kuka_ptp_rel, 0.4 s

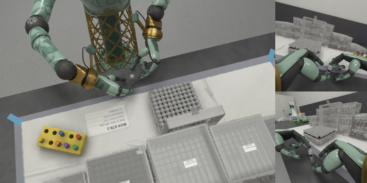R joints 90 25 97 51 -52 -55 7, 525 -25 16, -30 67 -68, 91 41 -1, 17, tips 12 19 105, 13 60 105, 5 37 62. L joints 138 17 32 112 13 30 25, 505 18 42, 34 -77 -53, -91 -41 0, 17, tips 12 -19 105, 13 -59 106, 5 -36 63. Torso joints 574. Camera 891 -72 705, -43 10 -90, 26 97 -2

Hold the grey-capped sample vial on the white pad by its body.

R: PTP_REL {A1 0.30, A2 0.16, A3 -0.37, A4 0.47, A5 -0.36, A6 0.24, A7 0.24}
R: GRIP(16.5)
L: PTP_REL {A1 -0.35, A2 -0.43, A3 0.18, A4 -0.34, A5 0.14, A6 0.17, A7 0.07}
L: GRIP(16.5)
